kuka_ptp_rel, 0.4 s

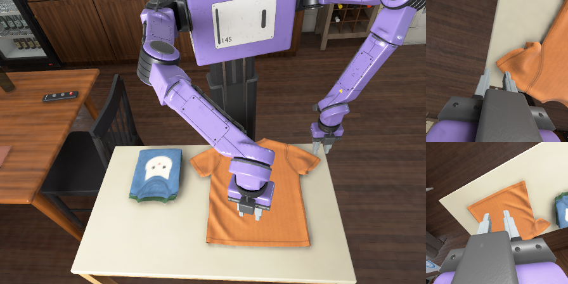R joints 97 10 64 46 -40 -93 88, 653 -123 241, 0 0 -100, -48 -88 0, 30. L joints 112 24 19 115 -87 -31 78, 383 218 52, 0 1 -100, -18 -98 -1, 30. Torso joints 830. Base. Camera 962 -215 894, -65 5 -76, 18 98 -9

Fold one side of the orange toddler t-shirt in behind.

R: PTP_REL {A1 0.02, A2 -0.14, A3 -0.03, A4 -0.05, A5 0.06, A6 0.00, A7 0.07}
L: PTP_REL {A1 -1.78, A2 -3.69, A3 3.83, A4 -3.54, A5 5.82, A6 -2.35, A7 -5.28}
SET_base({forward 0.0, left 0.0, turn_left 4.28})
